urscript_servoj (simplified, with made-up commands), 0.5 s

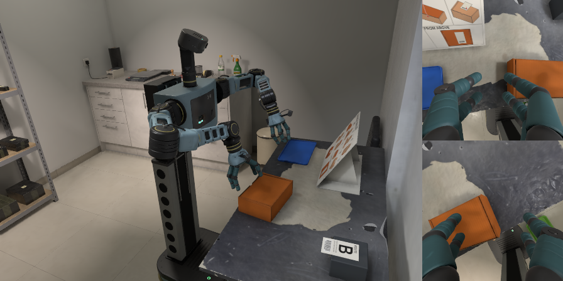R joints 99 55 -108 137 -114 75 25, 393 -149 198, 32 3 -95, -45 -87 -18, 99, tips 19 -58 131, 19 57 131, -19 57 131, -19 -57 131. L joints 94 77 -99 139 -113 67 -26, 422 214 227, 42 -14 -90, -6 -99 12, 34, tips 18 25 131, 19 -25 131, -19 -26 131, -19 25 131. Torso joints 723. Base. Camera 852 -1106 856, -49 77 -41, 86 51 -7
right: servoj([1.7217, 0.9642, -1.8906, 2.3938, -1.9927, 1.3109, 0.4333])
right: rq_move(30)
right: set_thumb([0.019, -0.058, 0.131])
right: set_index([0.019, 0.057, 0.131])
right: set_middle([-0.019, 0.057, 0.131])
right: set_ring([-0.019, -0.057, 0.131])
left: servoj([1.6348, 1.3501, -1.7360, 2.4230, -1.9744, 1.1694, -0.4524])
left: rq_move(176)
left: set_thumb([0.018, 0.025, 0.131])
left: set_index([0.019, -0.025, 0.131])
left: set_middle([-0.019, -0.026, 0.131])
left: set_ring([-0.019, 0.025, 0.131])
set_torso([0.723])
set_base([0.000, 0.000, 0.0000])

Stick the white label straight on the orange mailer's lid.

right: servoj([1.8041, 1.3468, -1.9181, 2.4166, -1.9615, 1.1309, -0.4410])
right: set_ring([-0.019, -0.056, 0.131])
left: servoj([1.6343, 1.3480, -1.7364, 2.4194, -1.9740, 1.1696, -0.4536])
left: set_thumb([0.018, 0.026, 0.131])
left: set_ring([-0.019, 0.025, 0.132])
